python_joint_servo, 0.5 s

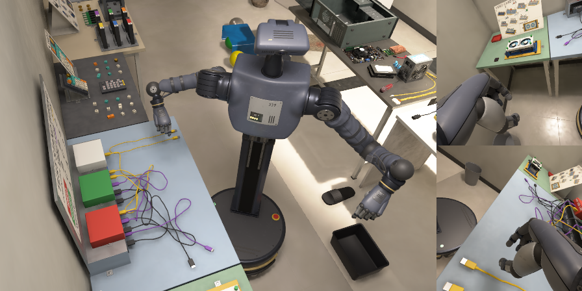R joints -60 1 70 106 92 -92 -99, -27 -449 101, -3 7 -100, 84 54 1, 14, tips 15 26 125, 15 67 126, 6 43 74, -10 40 66, -21 39 59. L joints -11 45 40 121 81 -97 -14, 365 400 292, -8 -18 -98, -90 43 0, 16, tips 15 -25 124, 15 -70 125, 6 -43 74, -10 -40 66, -21 -39 60. Torso joints 819. Base. Camera 1197 -2 1423, -67 -10 -74, -21 98 5
right.servo_j([-1.044, 0.012, 1.222, 1.846, 1.605, -1.607, -1.724])
right.gripper.move(0.014)
right.move_thumb(0.015, 0.026, 0.125)
right.move_index(0.015, 0.067, 0.126)
right.move_middle(0.006, 0.043, 0.074)
right.move_ring(-0.010, 0.040, 0.066)
right.move_little(-0.021, 0.039, 0.059)
left.servo_j([-0.185, 0.788, 0.698, 2.109, 1.413, -1.691, -0.238])
left.gripper.move(0.016)
left.move_thumb(0.015, -0.025, 0.124)
left.move_index(0.015, -0.070, 0.125)
left.move_middle(0.006, -0.043, 0.074)
left.move_ring(-0.010, -0.040, 0.066)
left.move_little(-0.021, -0.039, 0.060)
torso.move(0.819)
base.move(0.000, 0.000, 0.000)

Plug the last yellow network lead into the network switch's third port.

right.servo_j([-1.000, 0.017, 1.170, 1.641, 1.548, -1.562, -1.924])
right.move_index(0.014, 0.067, 0.126)
right.move_middle(0.006, 0.044, 0.074)
left.gripper.move(0.017)
left.move_index(0.015, -0.069, 0.125)
left.move_ring(-0.010, -0.040, 0.065)
